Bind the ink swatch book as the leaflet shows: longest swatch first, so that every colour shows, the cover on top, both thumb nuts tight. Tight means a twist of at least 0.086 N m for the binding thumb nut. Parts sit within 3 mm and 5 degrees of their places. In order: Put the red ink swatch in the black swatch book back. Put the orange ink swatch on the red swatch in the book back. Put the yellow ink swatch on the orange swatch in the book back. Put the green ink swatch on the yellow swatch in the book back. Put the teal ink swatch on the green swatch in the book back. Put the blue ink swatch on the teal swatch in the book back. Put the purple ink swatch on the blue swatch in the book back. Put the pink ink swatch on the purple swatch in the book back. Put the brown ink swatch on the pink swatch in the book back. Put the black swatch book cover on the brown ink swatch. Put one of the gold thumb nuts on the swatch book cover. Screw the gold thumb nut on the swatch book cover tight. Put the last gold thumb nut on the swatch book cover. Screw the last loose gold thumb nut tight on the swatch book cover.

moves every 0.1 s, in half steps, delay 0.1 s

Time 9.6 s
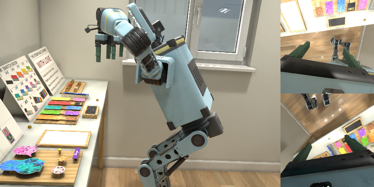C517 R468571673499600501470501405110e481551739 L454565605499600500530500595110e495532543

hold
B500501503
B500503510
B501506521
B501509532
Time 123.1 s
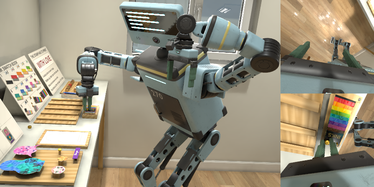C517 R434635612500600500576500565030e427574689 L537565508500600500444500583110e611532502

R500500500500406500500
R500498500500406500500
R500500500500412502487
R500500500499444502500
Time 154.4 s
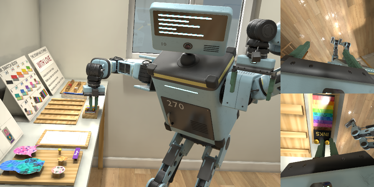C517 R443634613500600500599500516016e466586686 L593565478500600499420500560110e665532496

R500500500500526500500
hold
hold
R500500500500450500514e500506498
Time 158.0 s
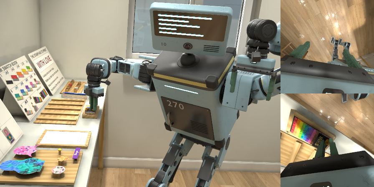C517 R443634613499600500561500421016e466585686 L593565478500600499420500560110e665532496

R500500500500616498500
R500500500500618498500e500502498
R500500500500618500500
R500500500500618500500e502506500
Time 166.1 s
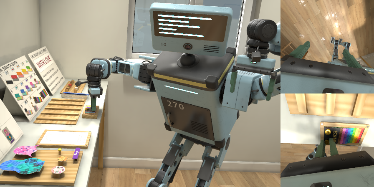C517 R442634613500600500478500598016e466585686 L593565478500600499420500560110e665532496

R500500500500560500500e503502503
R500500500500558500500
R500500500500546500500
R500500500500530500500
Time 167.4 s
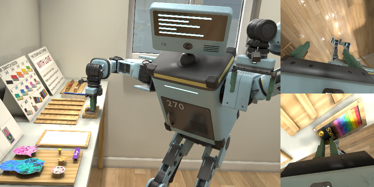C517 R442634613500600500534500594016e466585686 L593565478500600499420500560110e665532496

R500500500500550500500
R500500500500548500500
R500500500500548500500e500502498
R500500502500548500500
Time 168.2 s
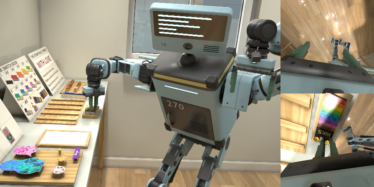C517 R442634613500600500587500550016e466585686 L593565478500600499420500560110e665532496

R500500500500528500500
hold
hold
R500500500500500500514
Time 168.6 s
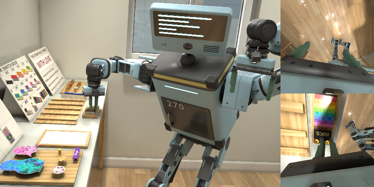C517 R442634613500600500592500539016e466585686 L593565478500600499420500560110e665532496

R500500500500500500506
hold
hold
R500498500
R500488500
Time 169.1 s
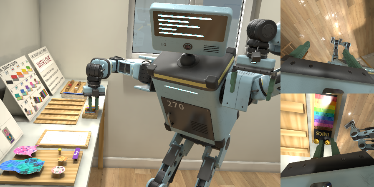C517 R442634613500600500592500539022e466585686 L593565478500600499420500560110e665532496

R500474500500500500504
R502450501e495506495
R505428505500500498524e493498497
R516416517e505478505 Le500498502
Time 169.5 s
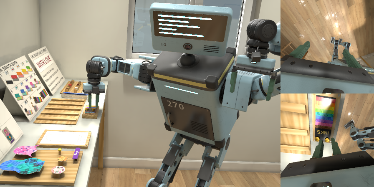C517 R443626613499600500592501539033e465585685 L593565478500600499420500560110e665532496

R532412530500500500528e524466515
R545416541e543460525
R552424547500500498528e561454533
R553434549e569458533
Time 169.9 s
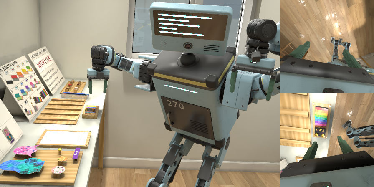C517 R450608620499600500592501539074e474577691 L593565478500600500420500560110e665532496

R545444545500500500528e570460527
R532462532e556466518
R521476520e537476510
R510488508
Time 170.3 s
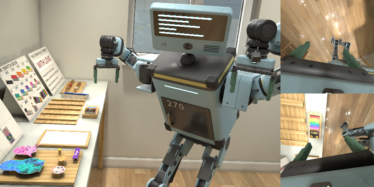C517 R458598628499600500592501539110e486570695 L593565478500600499420500560110e665532496

hold
hold
hold
hold
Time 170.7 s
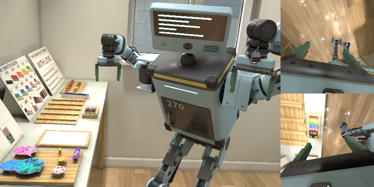C517 R459597629500600500592500539110e486570695 L593565478500600499420500560110e665532496

hold
hold
hold
hold
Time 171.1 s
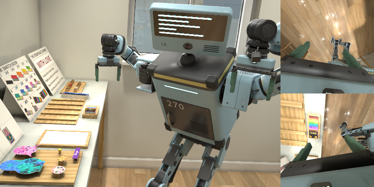C517 R459597629500600500592500539110e486570695 L593565478500600499420500560110e665532496

hold
hold
hold
hold
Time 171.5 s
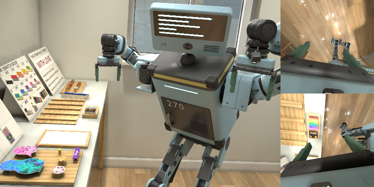C517 R459597629500600500592500539110e486570695 L593565478500600499420500560110e665532496

done
